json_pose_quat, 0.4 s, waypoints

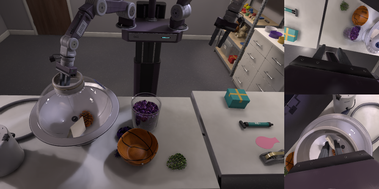R 565 -519 395, 34 -23 -91, -59 -81 -1, 20. L 356 357 585, 8 -23 -97, 4 -97 23, 50. Camera 1341 -133 1072, -74 5 -68, 3 100 4
{"right": {"position": [0.565, -0.519, 0.395], "rotation": [0.059, 0.930, -0.302, 0.202], "gripper": 0.020}, "left": {"position": [0.356, 0.357, 0.585], "rotation": [0.115, 0.992, 0.023, 0.039], "gripper": 0.050}}

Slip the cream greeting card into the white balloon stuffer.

{"right": {"position": [0.560, -0.514, 0.472], "rotation": [0.059, 0.930, -0.302, 0.201]}}
